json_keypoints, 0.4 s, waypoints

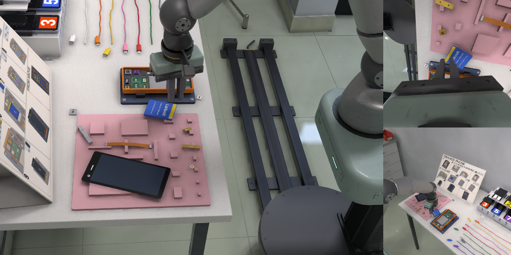R 519 -17 57, -3 1 -100, 96 27 -3, 11. Camera 645 898 918, -13 -68 -72, -99 10 8
{"arm": {"points": [523.0, -17.5, 176.8, 504.4, -20.8, 57.3, 533.8, -12.7, 56.4]}}

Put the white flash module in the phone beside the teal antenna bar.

{"arm": {"points": [498.7, 144.8, 164.0, 486.1, 135.5, 44.1, 510.7, 153.6, 44.0]}}
